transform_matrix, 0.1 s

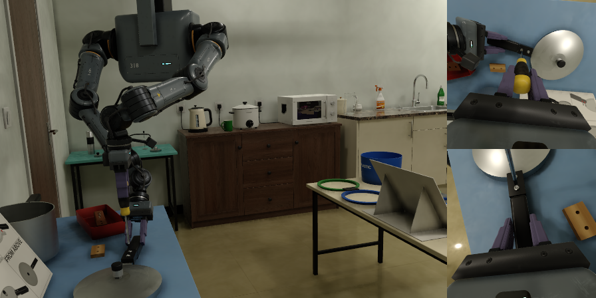R 526 75 35, 65 15 -74, 23 -97 0, 34. L 603 89 215, 0 0 -100, 94 33 0, 29. Base. Camera 1608 592 513, -96 -20 -17, -20 98 -4
right matrix: 0.724 0.226 0.651 0.526 0.171 -0.974 0.148 0.075 0.668 0.004 -0.744 0.035; gripper: 0.034
left matrix: -0.328 0.945 -0.004 0.603 0.945 0.328 0.000 0.089 0.002 -0.003 -1.000 0.215; gripper: 0.029
base: 0.000 0.000 0.000

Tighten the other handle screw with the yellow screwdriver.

right matrix: 0.724 0.228 0.651 0.526 0.173 -0.974 0.149 0.075 0.668 0.005 -0.744 0.034; gripper: 0.000
left matrix: -0.745 0.667 -0.004 0.603 0.667 0.745 -0.001 0.089 0.002 -0.003 -1.000 0.214; gripper: 0.000
